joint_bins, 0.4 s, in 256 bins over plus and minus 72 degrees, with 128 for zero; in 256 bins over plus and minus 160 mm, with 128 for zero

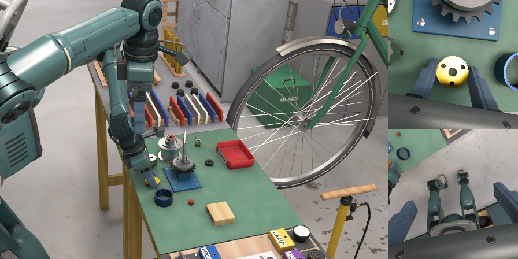R joints 150 22 -120 84 -36 97 -130, 402 -109 416, 0 0 -100, 0 -100 0, 110. L joints 97 46 -122 125 -129 67 100, 430 193 16, 41 7 -91, 16 -99 0, 43. Torso joints 403. Base. Camera 430 -971 904, 8 85 -52, 100 -6 7

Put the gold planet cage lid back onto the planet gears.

128 128 128 128 128 128 128 255 138 132 134 133 141 134 121 76 128 128 128 128
